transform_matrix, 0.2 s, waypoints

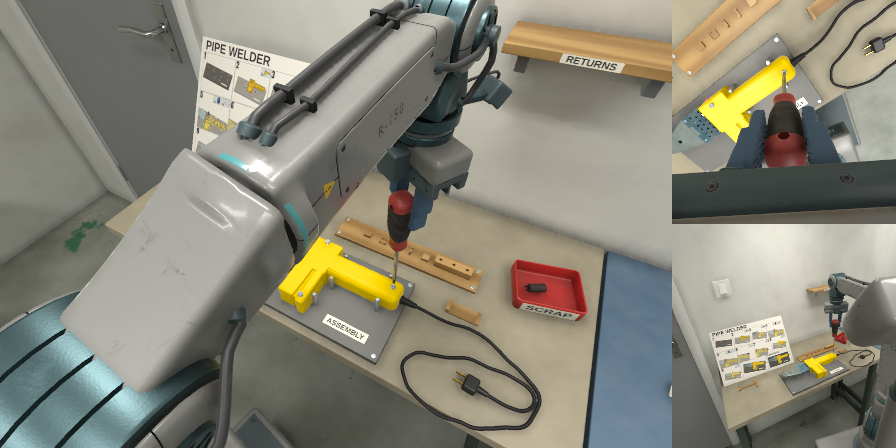R 491 -36 229, 0 1 -100, -33 -94 -1, 31. Camera 192 -193 567, 49 46 -74, 67 -74 -3
matrix: 0.944 -0.329 -0.002 0.491 -0.329 -0.944 0.007 -0.036 -0.004 -0.006 -1.000 0.229; gripper: 0.031

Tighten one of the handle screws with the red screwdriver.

matrix: 0.933 -0.359 -0.002 0.491 -0.359 -0.933 0.007 -0.037 -0.005 -0.006 -1.000 0.227; gripper: 0.022
